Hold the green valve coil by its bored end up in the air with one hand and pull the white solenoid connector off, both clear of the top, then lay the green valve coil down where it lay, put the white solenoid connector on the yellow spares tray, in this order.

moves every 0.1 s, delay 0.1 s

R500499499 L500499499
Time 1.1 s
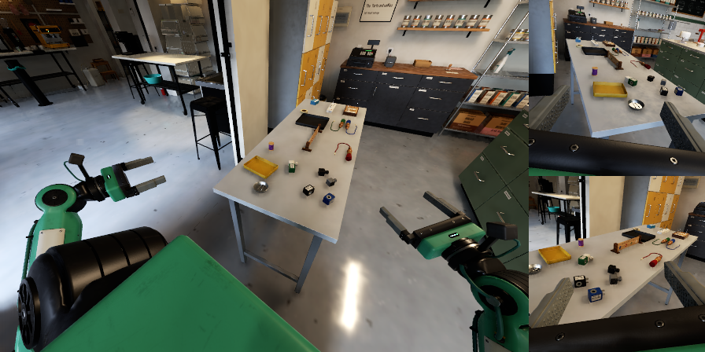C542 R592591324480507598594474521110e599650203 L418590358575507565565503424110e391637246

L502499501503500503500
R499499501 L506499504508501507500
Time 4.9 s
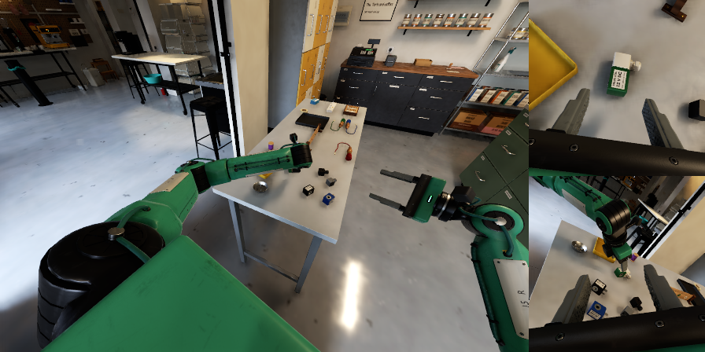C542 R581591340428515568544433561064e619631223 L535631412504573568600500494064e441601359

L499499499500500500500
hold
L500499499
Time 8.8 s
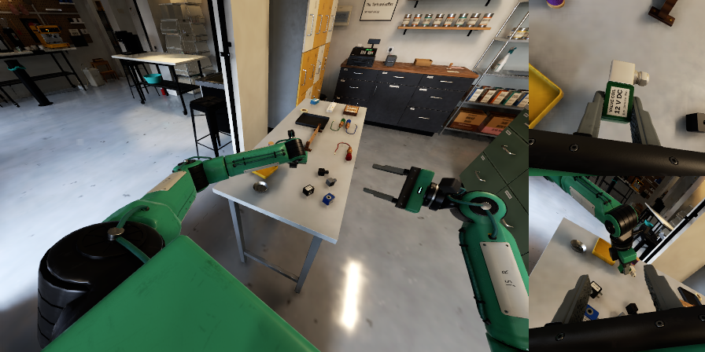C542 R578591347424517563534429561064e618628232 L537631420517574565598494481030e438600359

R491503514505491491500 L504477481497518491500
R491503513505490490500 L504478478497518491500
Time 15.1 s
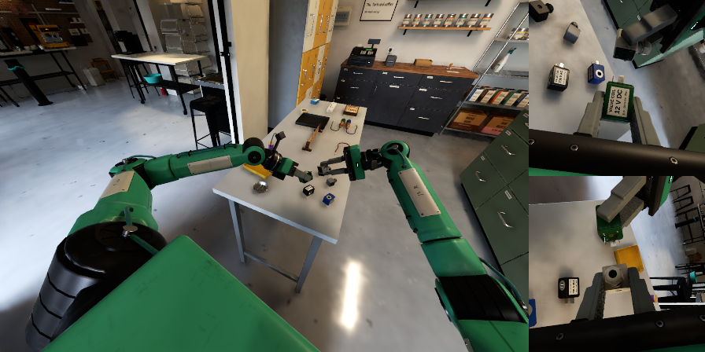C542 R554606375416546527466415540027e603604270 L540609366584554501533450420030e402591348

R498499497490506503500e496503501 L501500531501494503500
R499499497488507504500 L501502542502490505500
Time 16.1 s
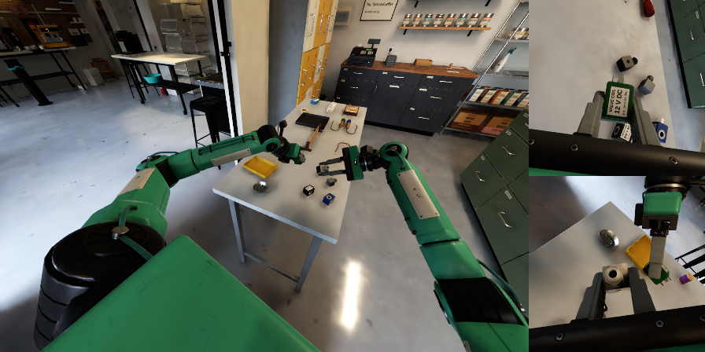C542 R552606374415546527492439579027e603606269 L540616402561569538574468441030e418593355

R498498498486508505500 L498514524504482509500
R498498498486508505500 L497516522504482509500
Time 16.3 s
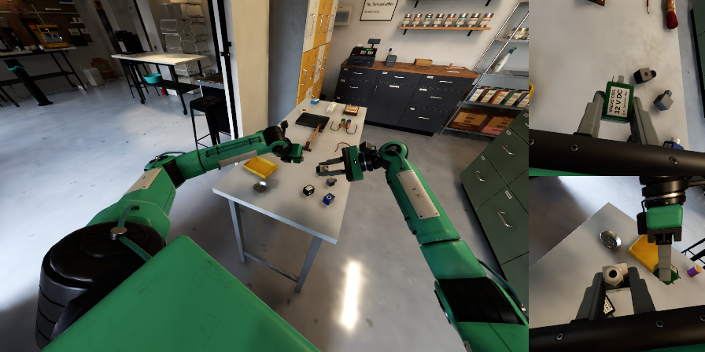C542 R552606374415546527498447585027e603605269 L540619408551572547583474450030e423595357

R499499497487508505500 L496518519504482509500
R499499497487507505500 L496518517504482509500
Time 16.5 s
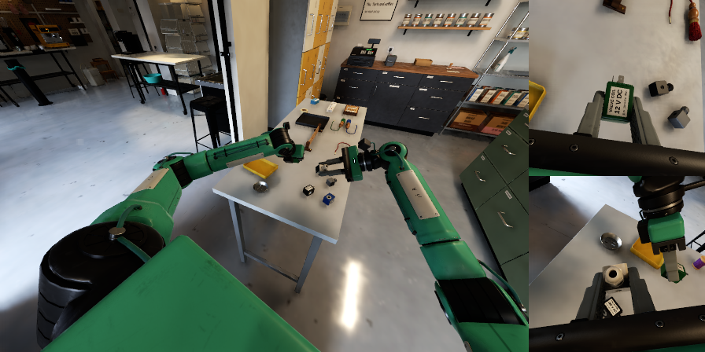C542 R552606374415546527505456590027e603605269 L539623413540573555590481460030e428596358

R499499497486507504500 L497519514503483509500
R498498498486507504500 L497521512503484509500
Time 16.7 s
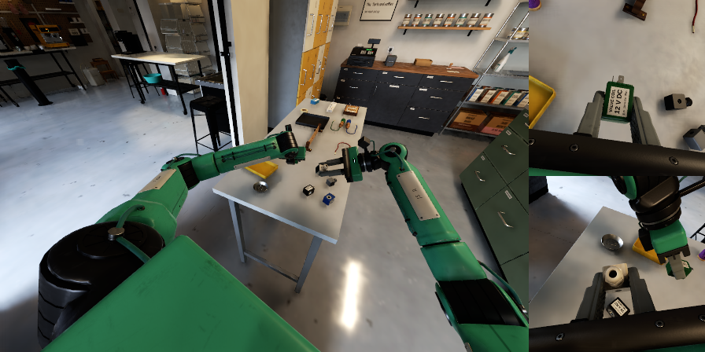C542 R552606374415545528512465593027e603606268 L538627417528574561595488471030e434598358

R498499498486508504500 L497524509503486508500
R498499497486508505500 L498526507503488506500
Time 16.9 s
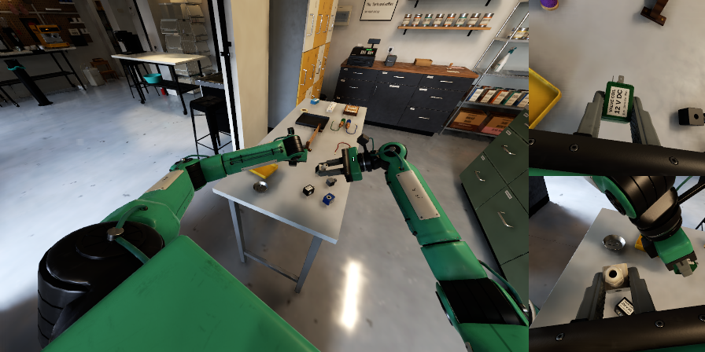C542 R551606374415546527518476595027e603605268 L537632421516574565598494482030e439599359

R499499497486508505500 L498525504502493503500
R499499497487507505500 L499522501
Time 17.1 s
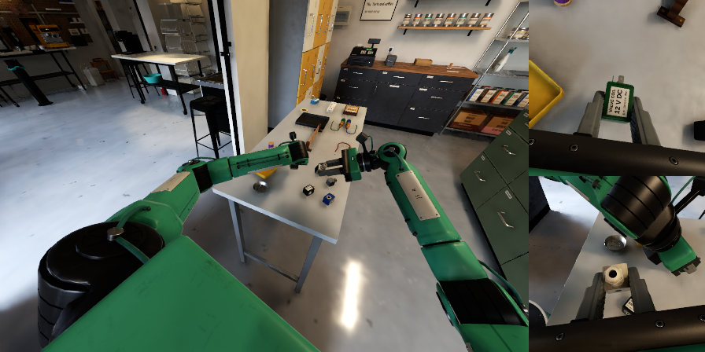C542 R551606373415546527524487596027e603606268 L537637422507573568600499491030e444601358

R498498497489506504500 L500515500
R498499497492505503500 L500508499500500500500
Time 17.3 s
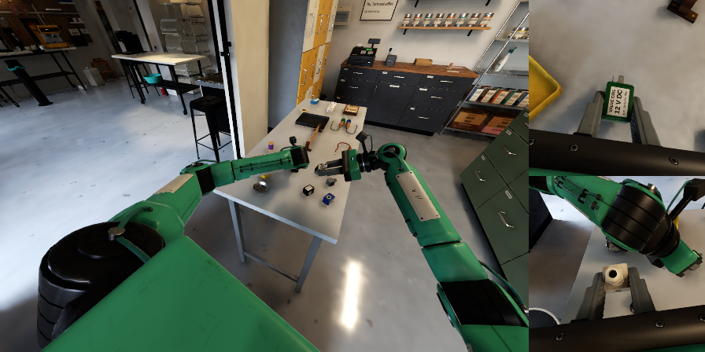C542 R550606373415545527529497596027e603606268 L537642423505573568600500493030e445603358

R499499498495503501500 L500503499
hold
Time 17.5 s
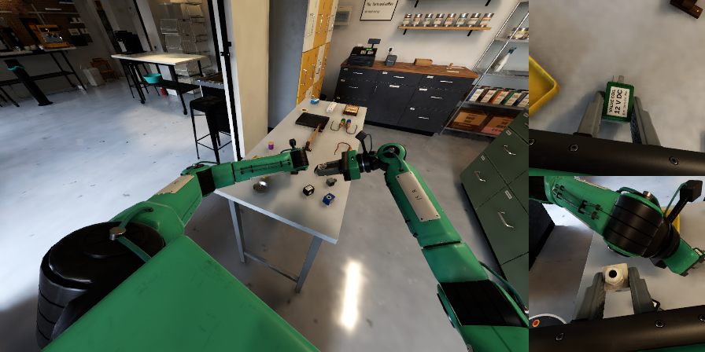C542 R550606373415545528533504594027e604606268 L537645423505573568600500493030e445604357

hold
hold
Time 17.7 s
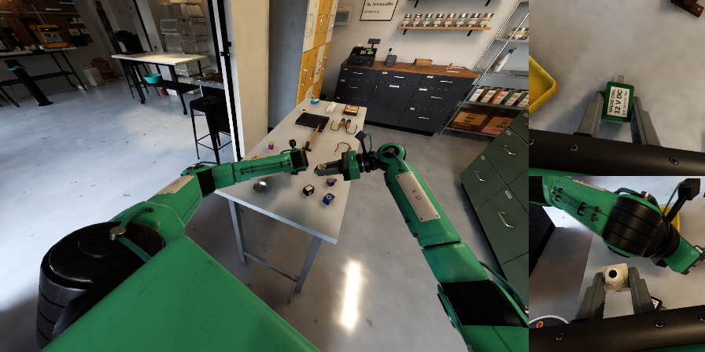C542 R550606373415546528534506594027e604606268 L537645423505573568600500493030e445604357

L500499498500500500518
hold
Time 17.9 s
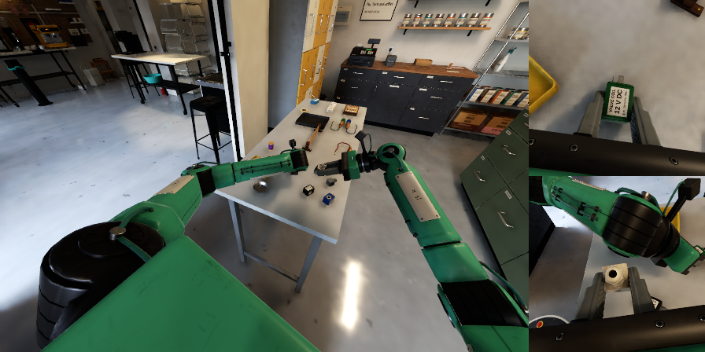C542 R550606373415546528534506594027e604606268 L537645423505573568600500493030e445604357

hold
hold
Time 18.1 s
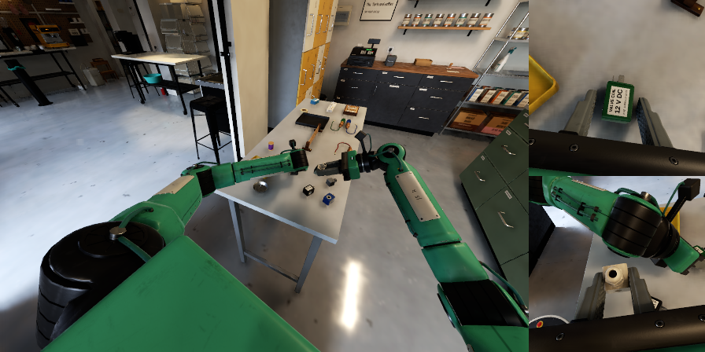C542 R550606373415546528534506594027e604606268 L537645423505573568600500493048e445604357

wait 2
R499498497498501501500 L499493496
R498498495494503502500 L498486492
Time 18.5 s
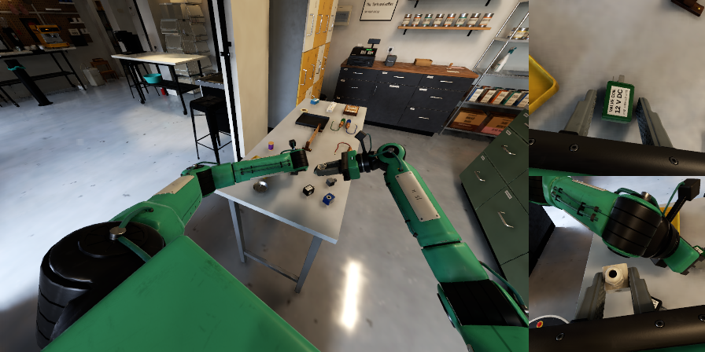C542 R550606373415546528534506594027e604606268 L537645423505573568600500493048e445604357

R497499495490505504500 L494476484501502500500
R497499495487507505500 L491469478501504499500
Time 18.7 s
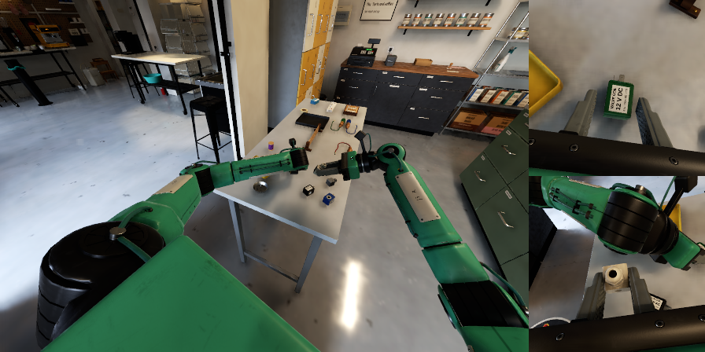C542 R549606372415546527536512592027e604606267 L536642421505573568600500493048e444604357

R497499495484508505500e497503500 L490466474501508496500
R498499496483509505500 L490467473500513494500
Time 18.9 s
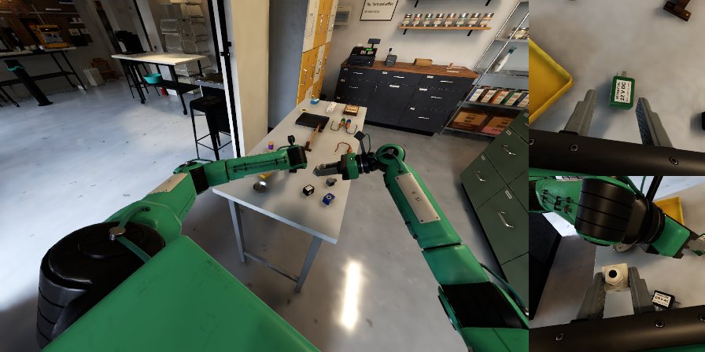C542 R549606372415545527540523589027e604607267 L534635417508572569599499489048e440602358

R498499496484509505500 L489469472500516494500
R498499496484509505500 L489470473501516493504
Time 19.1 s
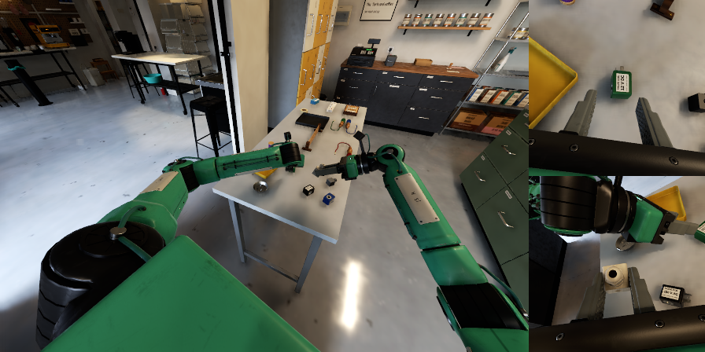C542 R548606371415545527545535582027e604607267 L532628411519572567598494479048e432599358

R498499495484509506500 L490471471501517493500
R498499496483509506500 L490472471501517493503
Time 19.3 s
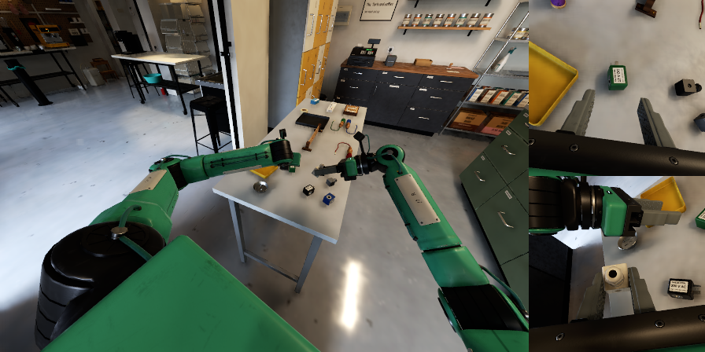C542 R548606371415545527549546574027e604608266 L529623406530570565594490468052e424597356

R498499496484508506500 L490473470501517493500
R497499496484508505500 L490474469501517493503
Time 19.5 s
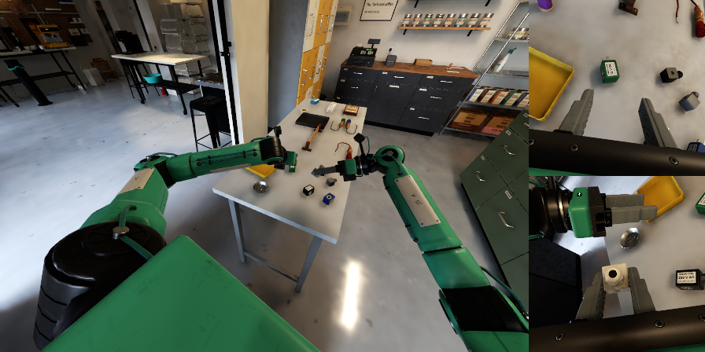C542 R547606370415545527551557565027e605608266 L527617400541568561589486457055e415593355

R497499496484509505500 L491475469501517493500
R497498496484509505500 L493477469501517493500
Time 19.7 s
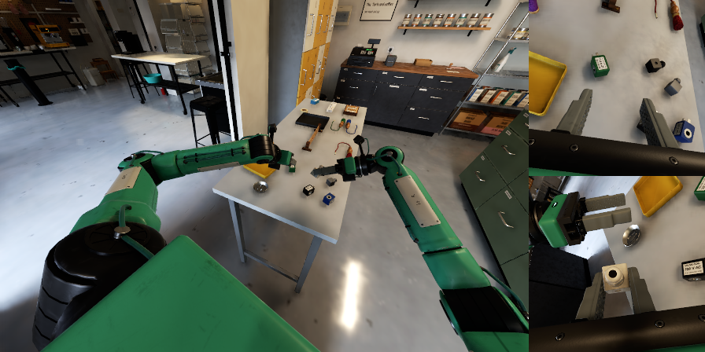C542 R547606369415545527552566554027e605608266 L525612394551565556582482446058e407589352

R498499496484508506500 L496479468501517493500
R498500496483508506500 L498481468501517493505
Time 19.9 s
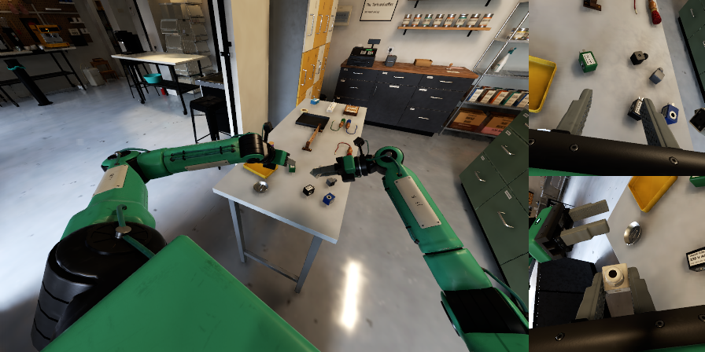C542 R546606369415545527553573543027e606608265 L524608387560562550574478437058e400585349

R498500496483509506500 L500483469500517493500
R497499495484509505500 L502486469500517493500
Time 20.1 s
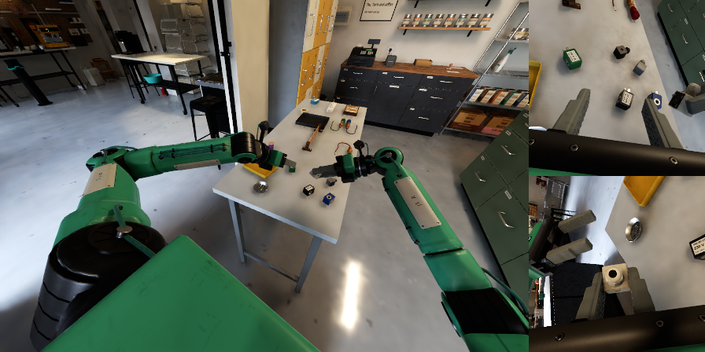C542 R546607369415544527551581530027e606608265 L523604381569559543565475429063e395581346

R498499495484508505500 L506489470501517492500
R498499496484508505500 L510492470501516493500
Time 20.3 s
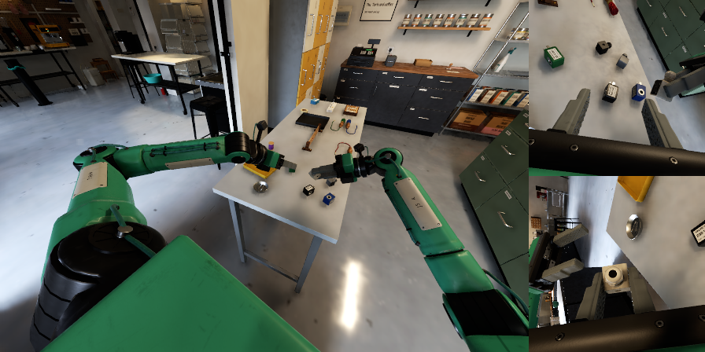C542 R545607368415545527550585517027e606609265 L524601375576555534555472421063e391578344

R498499497484509505500 L514495471501514494500
R498499496485508505500 L517498473501512495503
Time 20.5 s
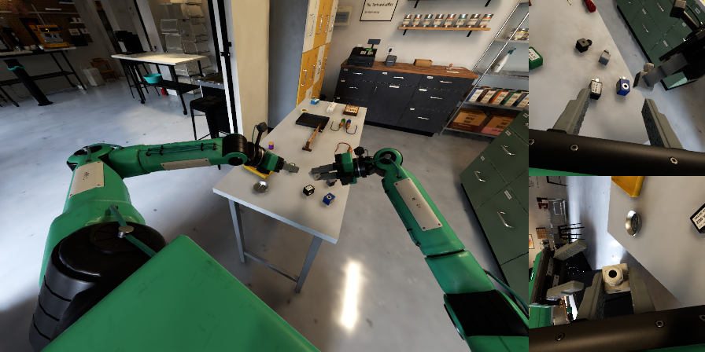C542 R545607367415545527547588504027e607609264 L526600369582551526545470416063e389577343

R498499495488506504500 L516500479500507497500
R497499495492504503500e497503500 L512501486500503498500
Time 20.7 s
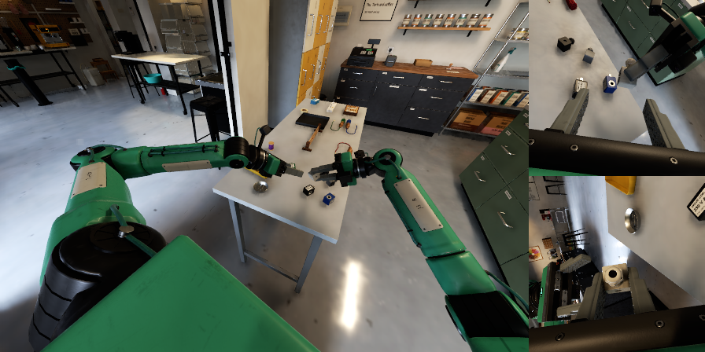C542 R544607367415544527544590492027e607609264 L529600364586548519537469412066e389578343

R498499497496502502500 L506501493
L502500497
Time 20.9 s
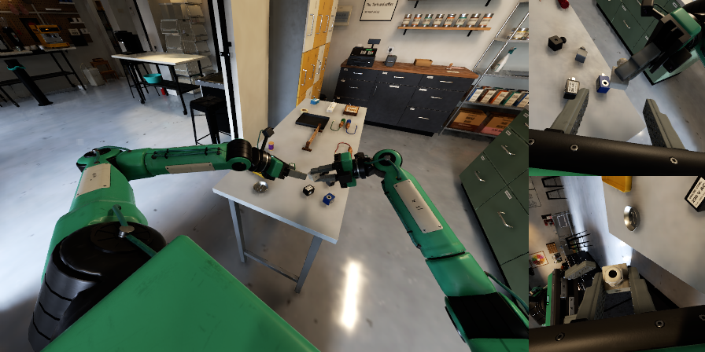C542 R543607366414544527542590486027e607609264 L531601362586547518536469412066e391580344

R500499498500500500500
R500499498
hold
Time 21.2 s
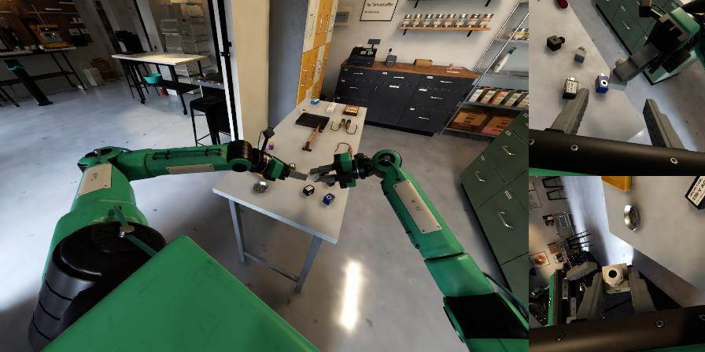C542 R543607366414544527542590485027e607610264 L532601362586547518535469412066e392580344

hold
L505501499
L511505500500500501496
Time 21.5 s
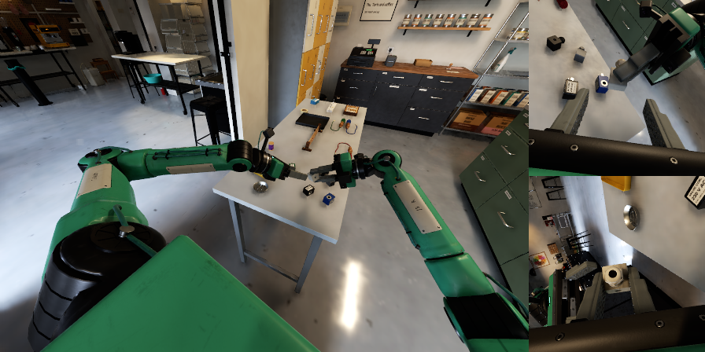C542 R543607366414544527542590485027e607610264 L532601362586547518536469412066e392580344

L519509502
L524512503500500500493
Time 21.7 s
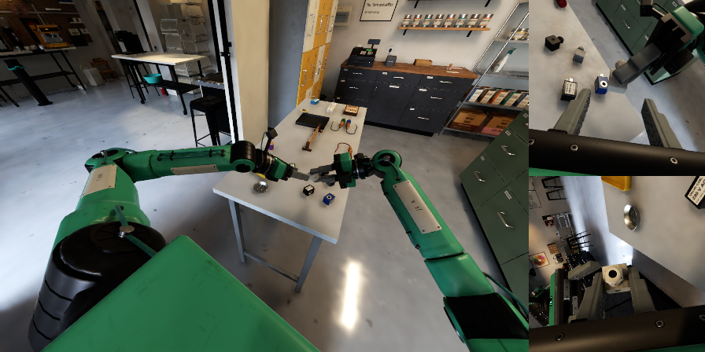C542 R543607366414544527542590485027e607610264 L535602362586547518536469412062e394582346

L523512503
L519510502500500500493
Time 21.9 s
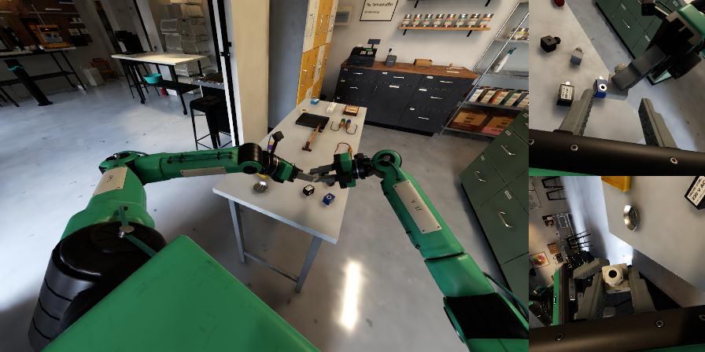C542 R543607366414544527542590485027e607610263 L540605363586547518535469412055e399586348

L513505501
L508503500
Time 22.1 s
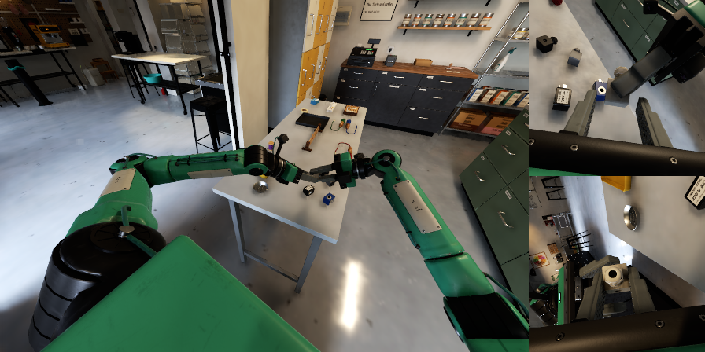C542 R543607366414544527542590485027e607610263 L543607364586547518535469412048e403589349

hold
hold
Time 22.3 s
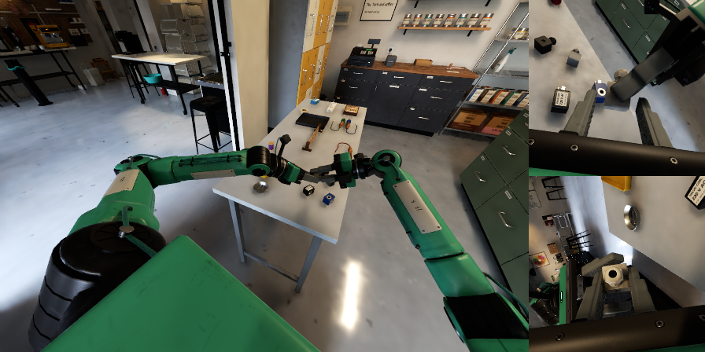C542 R543607366414544527542590485027e607610263 L545608364586547518535469412048e405591350

hold
L500499499500500500460
L500499499500500500460
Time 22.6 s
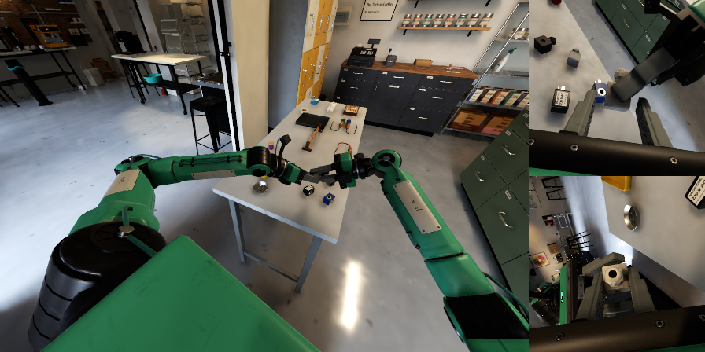C542 R543607366414544527542590485027e607610263 L545608364586547518535469412048e405591350

L500499499500500500460
L500498498500500500473
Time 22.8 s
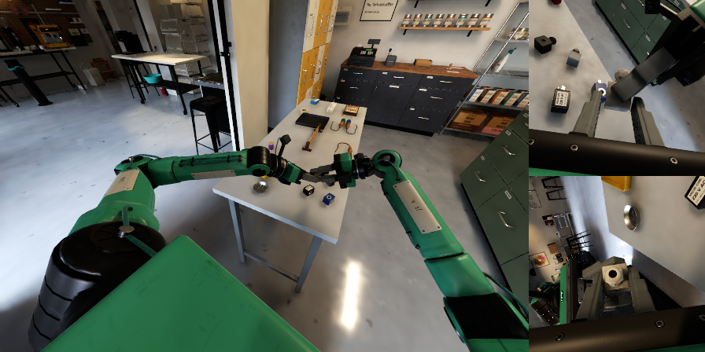C542 R543607366414544527542590485027e607610263 L545608364586547518535469412027e405591350

hold
hold
L501499498
